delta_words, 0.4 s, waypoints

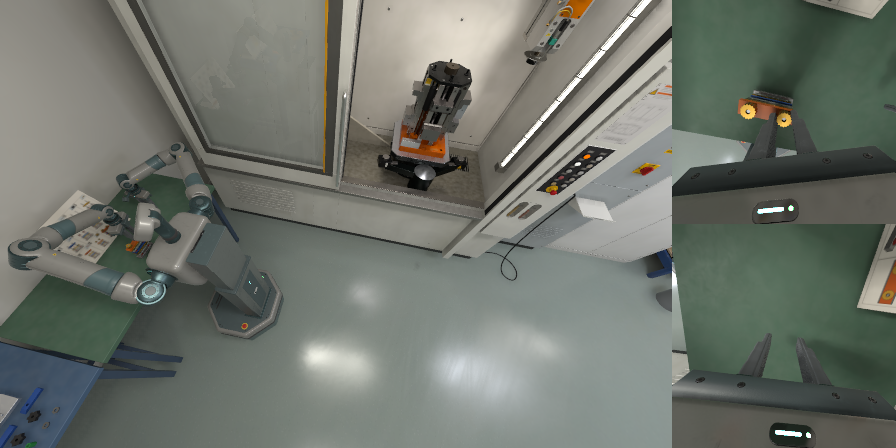R -1158 1383 942, 0 100 0, -98 0 20, 46. L -1125 1326 693, 0 100 0, -15 0 99, 26. Base. Camera 1460, 5 85 52, 100 -5 0

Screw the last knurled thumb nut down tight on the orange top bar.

R right 0 tipaway 0 L right 0 cw 58 close 12 B500500500
